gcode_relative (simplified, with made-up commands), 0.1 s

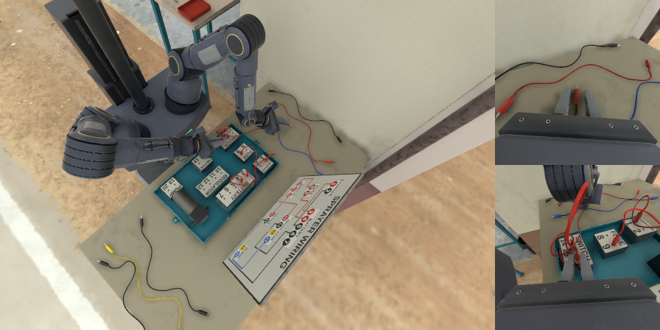R 326 108 61, 20 80 -57, 97 -24 0, 10. L 454 384 23, 45 70 -55, 84 -54 0, 26. Base. Camera 689 -186 946, -22 31 -93, 73 68 5

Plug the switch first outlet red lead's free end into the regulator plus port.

T1 G91 G1 X-0.3 Y-0.4 Z-2.4 A0.0 B0.0 C0.0 S0.1
T2 G91 G1 X0.1 Y0.7 Z-2.1
